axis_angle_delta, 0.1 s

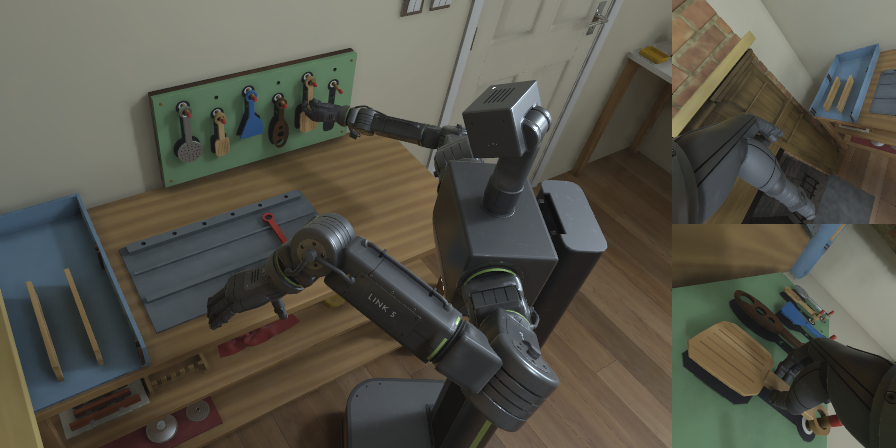R 405 -743 224, 51 -86 -3, 86 51 -1, 14, tips 12 25 104, 20 51 106, 5 52 105, -9 36 47, -18 35 43. L 505 290 547, 0 0 -100, -100 0 0, 81, tips 13 10 103, 18 -89 104, 3 -90 105, -11 -90 102, -24 -88 86. Base. Camera 458 805 1276, -9 -70 -71, -99 2 10

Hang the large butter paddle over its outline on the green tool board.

right position: 0.0 -0.1 0.1; gripper: 1.5; thumb: 0.0 -0.1 0.0; index: 0.0 0.2 0.0; middle: 0.0 0.1 0.0; ring: 0.0 0.0 0.0; little: 0.0 0.0 0.0
left position: 0.0 0.0 0.0
base: 0.0 0.0 0.0
